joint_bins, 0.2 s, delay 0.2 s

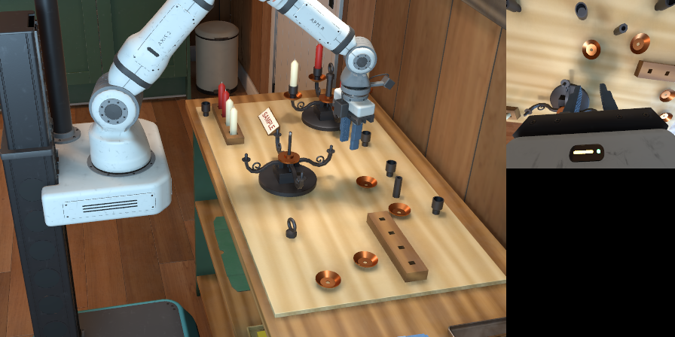R joints 12 32 96 1 52 -25, 606 -112 155, 0 1 -100, 22 -98 -1, 34. Torso joints 489. Base. Camera -6 -1535 998, 22 83 -52, 97 -24 3

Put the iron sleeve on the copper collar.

131 152 92 128 140 113 79 128 128 128 128
